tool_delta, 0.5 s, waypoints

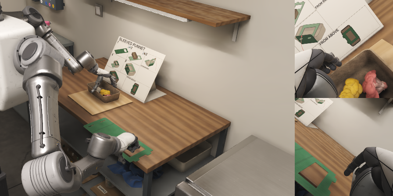R -20 830 1083, 25 91 32, 57 -40 72, 52, tips 11 4 134, 16 97 135, 7 47 80, -11 43 72. L -196 853 1694, 0 100 0, -77 0 -64, 104, tips 7 23 126, 25 -125 128, 6 -126 128, -11 -125 124. Base. Camera 903, 3 47 88, 100 -6 0

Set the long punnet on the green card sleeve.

R500501500500500500480t503514489i500485488m500500500r500500500 L500500508500500499500t499497502i500510505m500507504r500505504 B500500500
